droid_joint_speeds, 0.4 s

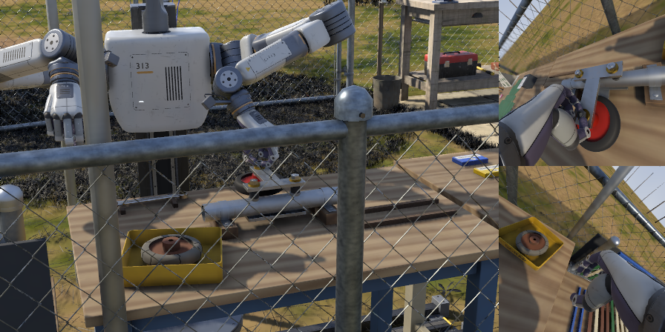R joints 99 47 -80 101 -111 82 -127, 609 -205 223, 0 0 -100, 100 0 0, 45, tips 15 17 124, 24 76 126, 6 77 125, -10 40 66, -21 39 59. L joints 120 41 -124 129 71 -89 130, 466 213 101, 0 0 -100, -71 -70 0, 4, tips 18 -32 106, 18 -60 107, 7 -43 69, -9 -40 61, -21 -40 56. Torso joints 595. Base. Camera 2090 -86 651, -94 16 -31, 17 98 -2

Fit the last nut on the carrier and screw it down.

[0.00, 0.00, 0.00, 0.00, 0.00, 0.00, 0.00, 0.54, 0.000, 0.000, 0.000, 0.000, 0.000, 0.000, 0.000, 0.000, 0.000, 0.000, 0.000, 0.000, 0.000, 0.000, 0.000, 0.16, 0.77, -0.20, 0.09, -0.25, 1.28, -2.28, 1.00, 0.000, 0.000, 0.000, 0.000, 0.000, 0.000, 0.000, 0.000, -0.011, 0.000, -0.002, -0.010, 0.000, -0.003, -0.006, -0.002, 0.000, 0.000, 0.000]
